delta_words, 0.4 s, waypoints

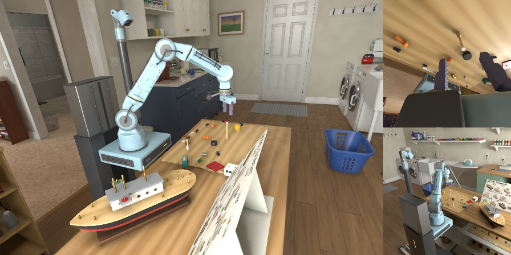R 164 380 1132, 1 100 0, 38 0 -93, 53. Base. Camera 1390, -2 39 92, 100 6 0

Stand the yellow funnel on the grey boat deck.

R right 78 down 94 away 108 cw 2 B500500500
